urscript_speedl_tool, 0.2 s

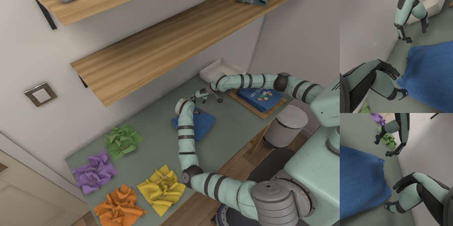R 110 839 738, -2 99 16, -99 -4 12, 37, tips 13 14 105, 18 64 106, 3 64 105. L 5 838 630, -1 100 -6, 27 -5 -96, 36, tips 13 -15 105, 18 -64 105, 3 -64 105. Base. Camera 1720, -5 78 62, 100 7 0

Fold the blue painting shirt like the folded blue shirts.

speedl(in_tool([0.074, -0.100, -0.018, -0.02, 0.20, -0.13]), a=5) # right
rq_move(137) # right
set_thumb([0.000, 0.000, 0.000]) # right
set_index([0.000, 0.000, 0.000]) # right
set_middle([0.000, 0.000, 0.000]) # right
speedl(in_tool([0.074, 0.114, 0.001, 0.17, 0.09, 0.07]), a=5) # left
rq_move(140) # left
set_thumb([0.000, 0.000, 0.000]) # left
set_index([0.000, 0.000, 0.000]) # left
set_middle([0.000, 0.000, 0.000]) # left
set_base([0.000, 0.000, 0.00])
